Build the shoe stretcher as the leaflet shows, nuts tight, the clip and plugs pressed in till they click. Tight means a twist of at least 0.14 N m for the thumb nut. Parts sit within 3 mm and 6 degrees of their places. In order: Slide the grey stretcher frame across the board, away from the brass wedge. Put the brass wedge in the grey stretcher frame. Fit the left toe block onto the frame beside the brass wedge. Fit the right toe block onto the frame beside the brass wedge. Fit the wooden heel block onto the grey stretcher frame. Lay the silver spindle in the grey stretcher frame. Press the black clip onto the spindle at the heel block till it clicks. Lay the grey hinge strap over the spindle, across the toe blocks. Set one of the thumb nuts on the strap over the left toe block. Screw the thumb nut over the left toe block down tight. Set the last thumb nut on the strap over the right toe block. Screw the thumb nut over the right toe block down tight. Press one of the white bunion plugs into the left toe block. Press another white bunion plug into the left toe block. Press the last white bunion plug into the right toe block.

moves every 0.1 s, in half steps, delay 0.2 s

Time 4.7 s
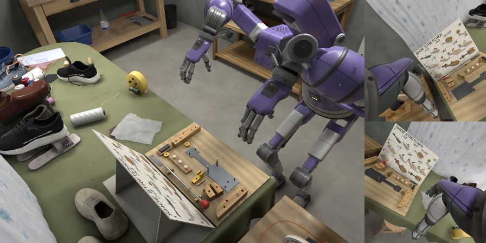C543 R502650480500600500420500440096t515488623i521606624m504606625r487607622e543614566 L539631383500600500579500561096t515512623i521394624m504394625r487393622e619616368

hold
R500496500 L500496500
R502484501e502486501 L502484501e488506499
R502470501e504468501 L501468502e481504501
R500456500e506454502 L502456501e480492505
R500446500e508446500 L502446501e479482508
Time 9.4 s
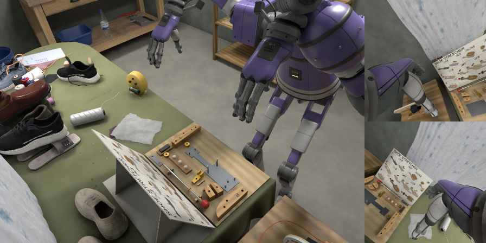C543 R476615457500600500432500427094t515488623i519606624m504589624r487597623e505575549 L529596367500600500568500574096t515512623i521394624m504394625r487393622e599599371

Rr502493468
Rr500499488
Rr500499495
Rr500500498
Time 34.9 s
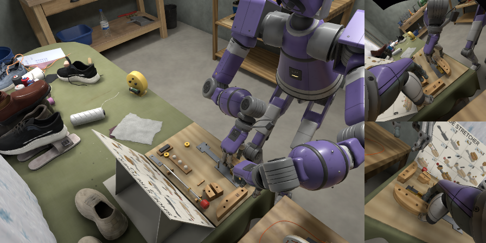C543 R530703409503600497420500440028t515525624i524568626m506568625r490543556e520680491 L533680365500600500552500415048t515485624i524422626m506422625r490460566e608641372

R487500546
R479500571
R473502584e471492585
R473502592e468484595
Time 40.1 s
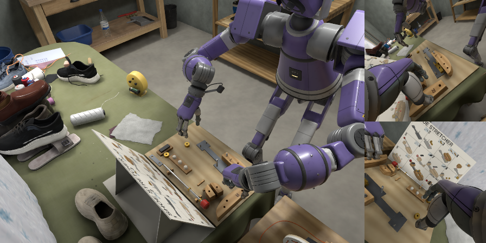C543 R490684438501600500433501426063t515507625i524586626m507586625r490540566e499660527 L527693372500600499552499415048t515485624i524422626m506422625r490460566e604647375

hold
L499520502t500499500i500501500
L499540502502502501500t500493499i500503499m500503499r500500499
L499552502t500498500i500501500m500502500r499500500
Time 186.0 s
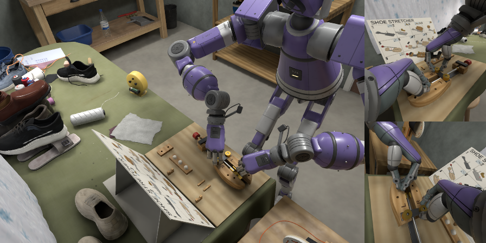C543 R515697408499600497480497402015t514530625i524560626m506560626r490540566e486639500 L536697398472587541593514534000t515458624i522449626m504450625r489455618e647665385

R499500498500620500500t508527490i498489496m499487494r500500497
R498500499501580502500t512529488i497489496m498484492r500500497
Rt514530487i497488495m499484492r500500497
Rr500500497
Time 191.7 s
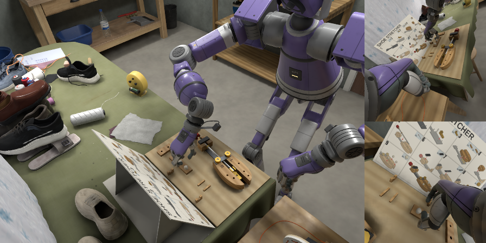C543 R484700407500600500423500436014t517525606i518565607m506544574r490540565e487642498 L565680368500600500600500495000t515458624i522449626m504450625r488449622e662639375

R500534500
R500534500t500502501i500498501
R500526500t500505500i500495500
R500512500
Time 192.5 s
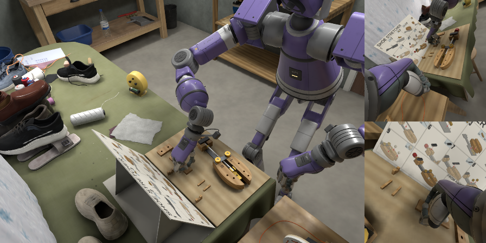C543 R484709407500600500423500436005t517532607i518561608m506543575r490540566e489647497 L565680368500600500600500495000t515458624i522449626m504450625r488449622e662639375

Rt501507495i501492495m500500497r500500497
Rt502513493i503488492
Rt501513493m500500497r500500497
Rt502515493i503485492m500500497r500500497
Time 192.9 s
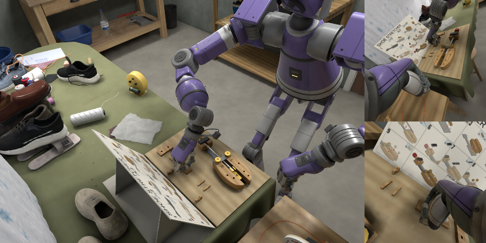C543 R484709407500600500423500436003t518533605i518559607m506544573r490540564e489647497 L565680368500600500600500495000t515458624i522449626m504450625r488449622e662639375

R501498498m500500497
R501484498m500500497r500500497
R502464499m500500497e492480500
R513440500m500500497r500501497e488472499
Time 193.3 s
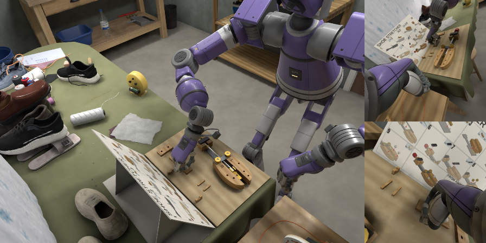C543 R484708407500600500423500436003t518533606i518559608m506544569r490540561e489647497 L565680368500600500600500495000t515458624i522449626m504450625r488449622e662639375

R531430501e489474495
R567446499502502501500m500500497r500501498e499490483
R595474496e510508467
R610492495500502500500m500501498r500501498e517520455
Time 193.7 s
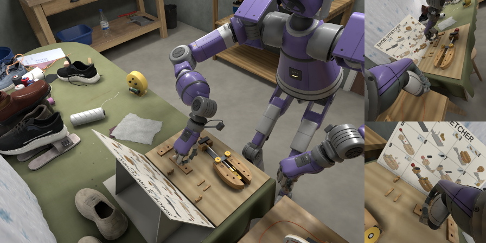C543 R490696407500600500423500436003t518533606i518559608m506544565r490541558e487642496 L565680368500600500600500495000t515458624i522449626m504450625r488449622e662639375

R614500496500504500500e523526448
R616500496e529528442
R616502496501502498500e537530438
R606506495501502498500e538530440
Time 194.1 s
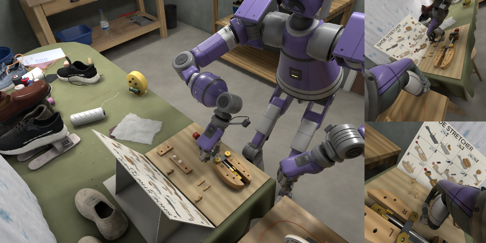C543 R511695407500600500421499438003t518533606i518559608m506544563r490542556e490645489 L565680368500600500600500495000t515458624i522449626m504450625r488449622e662639375

R595510496
R563524500502502501500
R531532501
R508526500
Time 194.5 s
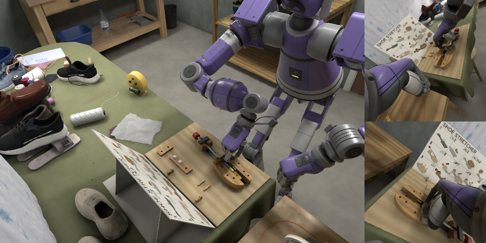C543 R531696406500600500421500439003t518533606i518559608m506545563r490542556e498652477 L565680368500600500600500495000t515458624i522449626m504450625r488449622e662639375

hold
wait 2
R498502499t502516491i504483489m500501499r500501500
R498504499498500499500t502517490i504482488
R498510501
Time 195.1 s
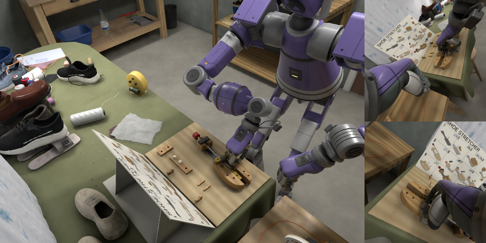C543 R533700406500600500420500439003t518533606i518559608m506545563r490542556e501655475 L565680368500600500600500495000t515458624i522449626m504450625r488449622e662639375

R498514501
R500518500
R500518500
hold
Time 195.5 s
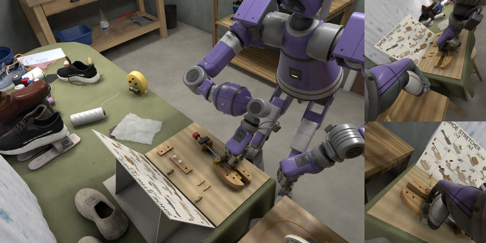C543 R533702406500600500420500439004t518533606i518559608m506546562r490543556e501655476 L565680368500600500600500495000t515458624i522449626m504450625r488449622e662639375

hold
R500510500
hold
Rt502517491
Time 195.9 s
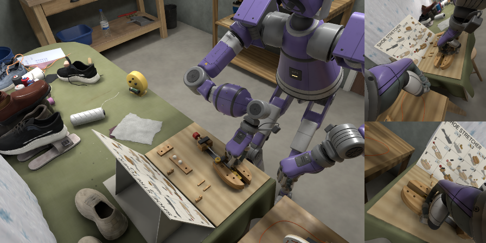C543 R533703406500600499420500439004t518533606i518559608m506546562r490543556e501656477 L565680368500600499600500495000t515458624i522449626m504450625r488449622e662639375

R500510500
R500512500
R500514500i504481488
R500516500
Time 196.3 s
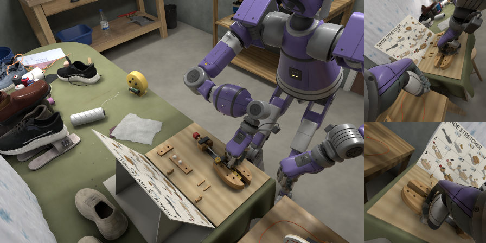C543 R533703406500600499420499439004t518533606i518559608m506546562r490543556e501656477 L565680368500600499600500495000t515458624i522449626m504450625r488449622e662639375

hold
Rt502518490i504482489
R499508502
R499500502e497492497
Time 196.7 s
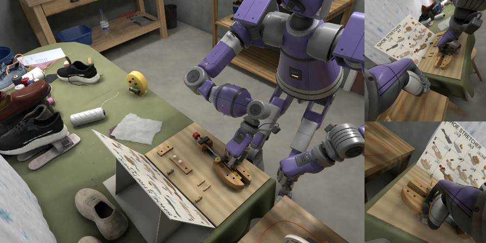C543 R533703406500600498420499439004t518533606i518559608m506546562r490543556e501656477 L565680368500600499600500495000t515458624i522449626m504450625r488449622e662639375

R500498500 Lt501496499
hold
hold
Lt501497499
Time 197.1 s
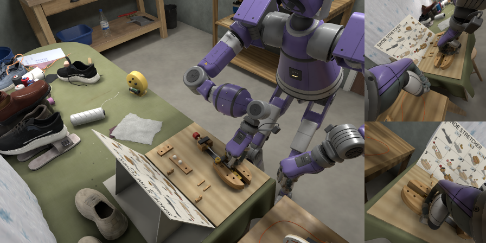C543 R533703406500600499420500439004t518533606i518559608m506546562r490543556e501655476 L565680368500600500600500495000t515458624i522449626m504450625r488449622e662639375

Rt501514492i503486491
R500498500t500505498i501495498
R500496500t500499500i500501500
Rt500498500
Rt500498500i500502500
Rt500497500i500502499
R500498500t500494500i499507499m500499502r500499502
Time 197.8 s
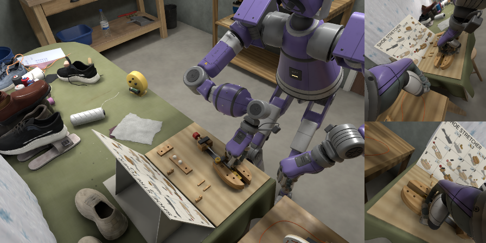C543 R533703406500600500420500439007t518531607i518560609m506546562r490543556e501655476 L565680368500600500600500495000t515458624i522449626m504450625r488449622e662639375

R500490500t500496500m500498506r500499505
R496480501t500500499i500503500m500498507r500499505
R472470504500506500500t499500500i500502500m500499507r500499505
R443470508500514500500m500500506r500499505
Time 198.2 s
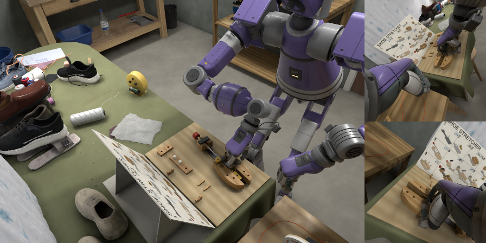C543 R533701406500600500420500439014t518526607i517567608m506544566r490542559e501655476 L565680368500600500600500495000t515458624i522449626m504450625r488449622e662639375

R419480514501522498500t500499500r500499504
R404492516500524500500r500499503e472480540
R399500516502526501500m500500501e472478540
R400500515500526500500
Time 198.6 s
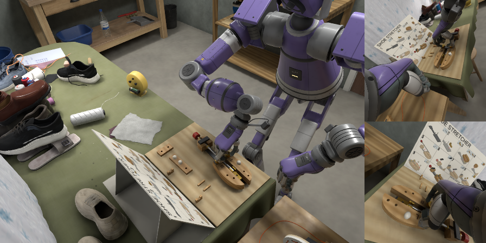C543 R521696408501600500414500449014t517526606i517568608m506543573r490541565e497652480 L565680368500600500600500495000t515458624i522449626m504450625r488449622e662639375

R397500516500526500500
R400500515500524500500
R399500516500526500500
R402500515499526502500e488484521
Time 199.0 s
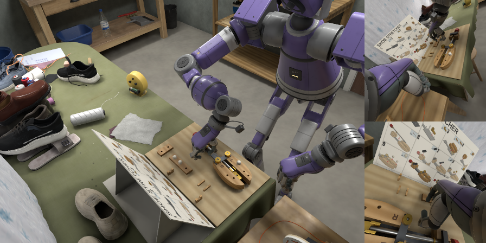C543 R500696411501600500406501465014t517526606i517568608m506543574r490540566e492648488 L565680368500600500600500495000t515458624i522449626m504450625r488449622e662639375

R417504513499522502500e489484516
R436510511500516500500
R465510506
hold
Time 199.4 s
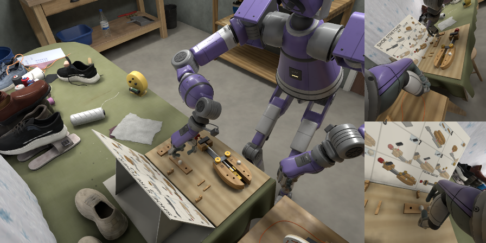C543 R481697414501600500402501481014t517526606i517568608m506543574r490540566e489645493 L565680368500600499600500495000t515458624i522449626m504450625r488449622e662639375

R500500500499500502500
hold
R500500500
R500504500
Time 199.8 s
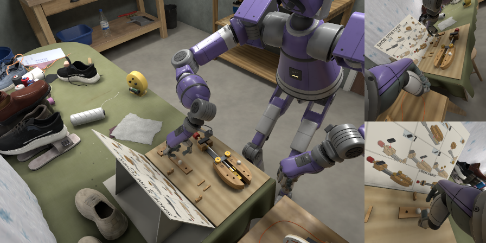C543 R478698414500600500401500483014t517526606i517568608m506543574r490540566e489645494 L565680368500600500600500495000t515458624i522449626m504450625r488449622e662639375

R501520498502500501500
R501540498
R500550500
R500546500t500503500i500497500
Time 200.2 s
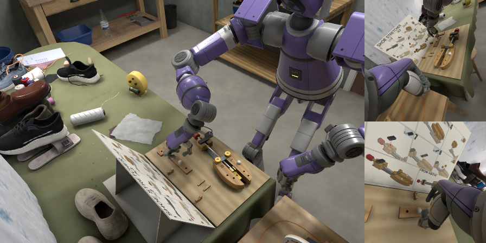C543 R478700414500600500401500483014t517526606i517568608m506543574r490540566e489646493 L565680368500600499600500495000t515458624i522449626m504450625r488449622e662639375

R500532500t500505500i500495500
R500514500i500495500
Ri501495500
Ri501495500
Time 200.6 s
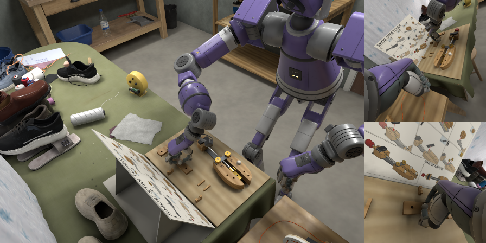C543 R478708414500600501401500483009t517530606i518564608m506543574r490540566e491650493 L565680368500600500600500495000t515458624i522449626m504450625r488449622e662639375

Rt500501500i501495500
Rt500502500i500495500
Rt501504498i501496497m500500499r500500499
Rt501510495i501491494m500500497r500500497
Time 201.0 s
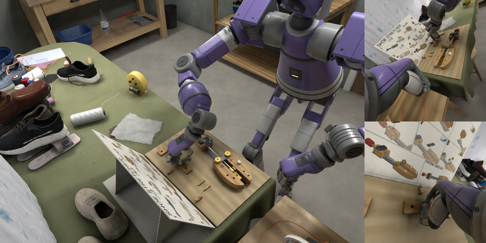C543 R478709414500600500401500483005t517531607i518559608m506543574r490540566e492650493 L565680368500600500600500495000t515458624i522449626m504450625r488449622e662639375

Rt502514492i503487491
Rm500500497r500500497
R500498500t501515493i503485492m500500497r500500497
R500484500m500500497
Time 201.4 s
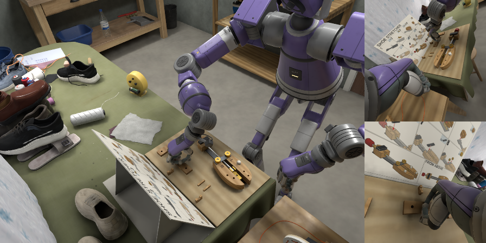C543 R478709414500600500401500483003t518533606i518559608m506543571r490540563e492650493 L565680368500600500600500495000t515458624i522449626m504450625r488449622e662639375

R502468499m500500497r500500497
R514448494e490478493
R535440487500496500500t502515492i503485490m500500497r500501497
R566454475500492500500
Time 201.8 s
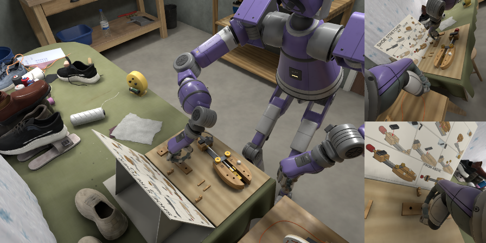C543 R479703414500600500401500483003t517533606i519559608m507543567r490541559e490648493 L565680368500600500600500495000t515458624i522449626m504450625r488449622e662639375

R589480466500490500500m500500497r500501498
R605498462500490500500e528516441 Li500502499
R605502462502490501500e531514438 Lt500497499
R603500461500490500500m500501499r500501499e535514437
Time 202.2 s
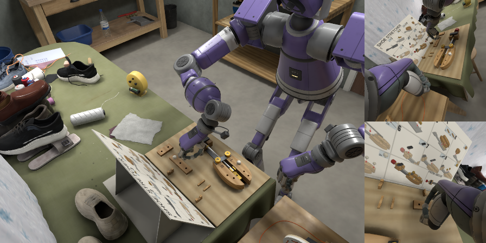C543 R493697409500600500403500478003t517533606i518559608m507543564r490542557e492648487 L565680368500600499600500495000t515458624i522449626m504450625r488449622e662639375

R603500461501490498500e539518436
R603502461501490498500e546516436
R605502462500488500500e550514435 Li499503499
R605500462500488500500e556512437
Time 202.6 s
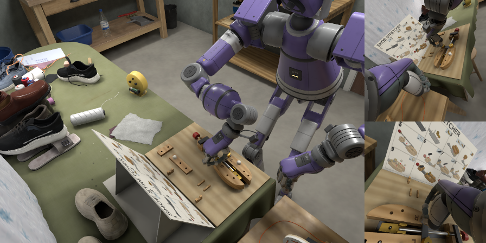C543 R515697401500600500404500471003t517533606i518559608m507544563r490543556e499651475 L565680368500600500600500495000t514458624i522449626m504450625r488449622e662639375

R600504465500490500500e557512442 Lt501497499
R577512472500492500500
R551520482
R521516492
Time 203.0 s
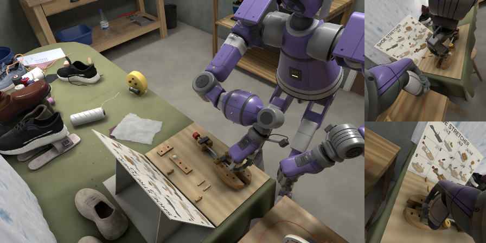C543 R536697393500600500407500464003t517533606i518559608m507544563r490543556e510654462 L565680368500600499600500495000t514458624i521449626m504450625r488449622e662639375

hold
R500502500
R500500500
Rt503516491i504483489m500501500
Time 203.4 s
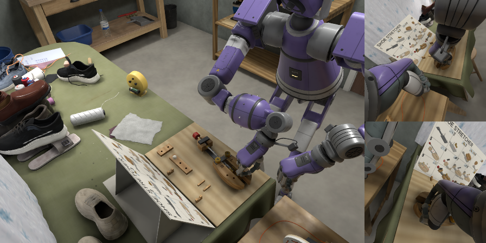C543 R540700392500600501407500463003t517533606i518559608m507544563r490543556e515655458 L565680368500600499600500495000t515458624i521449626m504450625r488449622e662639375

R498506499498498499500t503517490i504482488
R498514499
R498520501
R500518500
R500518500
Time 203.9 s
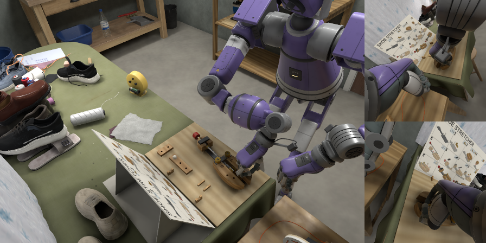C543 R540701391500600500408500462004t518533606i518559608m506545563r490543556e514656459 L565680368500600500600500495000t515458624i521449626m504450625r488449622e662639375

R500516500
hold
hold
R500518500t503521488i505479485
